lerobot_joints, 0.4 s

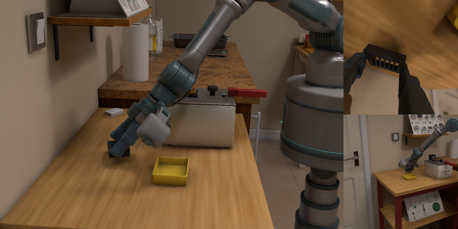R joints -59 61 75 115 -18 -97, 503 658 40, 53 35 -78, -58 82 -2, 76. Torso joints 229. Camera -32 1523 473, 38 -87 -31, -91 -41 2
{"j1.pos": -59.1, "j2.pos": 60.9, "j3.pos": 75.1, "j4.pos": 114.6, "j5.pos": -17.5, "j6.pos": -97.4, "grip.pos": 84, "t1.pos": 229.2}

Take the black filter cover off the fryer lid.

{"j1.pos": -59.0, "j2.pos": 63.2, "j3.pos": 73.8, "j4.pos": 111.2, "j5.pos": -16.9, "j6.pos": -93.9, "grip.pos": 74, "t1.pos": 229.3}
